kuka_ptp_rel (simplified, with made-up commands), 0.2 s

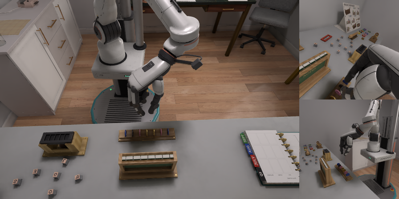R joints -45 12 106 -73 89 111, 545 234 168, 28 0 -96, 34 -93 10, 4, tips 21 46 176, 23 80 177, 9 62 105, -14 58 93, -31 55 84. Torso joints 437. Camera 888 264 657, -63 -3 -78, -4 100 0

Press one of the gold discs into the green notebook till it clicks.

PTP_REL {A1 0.31, A2 4.65, A3 -2.93, A4 0.71, A5 2.49, A6 5.62}
GRIP(2.1)
SET_thumb({thumb_x -0.1, thumb_y -4.6, thumb_z 2.1})
SET_index({index_x -0.9, index_y 9.0, index_z 2.8})
SET_middle({middle_x 0.0, middle_y 0.0, middle_z 2.0})
SET_ring({ring_x 0.0, ring_y -1.0, ring_z 2.0})
SET_little({little_x 0.0, little_y 0.0, little_z 2.0})
